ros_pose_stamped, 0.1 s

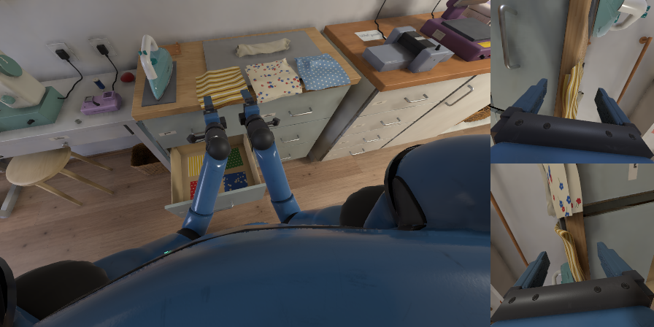R 616 -137 860, 98 2 -19, -19 -1 -98, 90. L 611 7 860, 98 3 -20, 20 1 98, 90. Base. Camera 94 -15 1334, 47 -11 -88, -23 -97 0
right_pose: {position: {x: 0.6157, y: -0.1375, z: 0.8603}, orientation: {x: -0.552, y: 0.539, z: -0.444, w: 0.455}}
right_gripper: {position: 0.0896}
left_pose: {position: {x: 0.6114, y: 0.0067, z: 0.8601}, orientation: {x: 0.539, y: 0.554, z: 0.454, w: 0.443}}
left_gripper: {position: 0.0897}
base: {forward: 0.0000, left: 0.0000, turn_left: 0.000}

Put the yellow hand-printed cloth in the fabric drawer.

right_pose: {position: {x: 0.6188, y: -0.1382, z: 0.8599}, orientation: {x: -0.549, y: 0.538, z: -0.446, w: 0.459}}
left_pose: {position: {x: 0.6145, y: 0.0060, z: 0.8597}, orientation: {x: 0.536, y: 0.553, z: 0.456, w: 0.446}}
base: {forward: -0.0001, left: 0.0000, turn_left: 0.000}
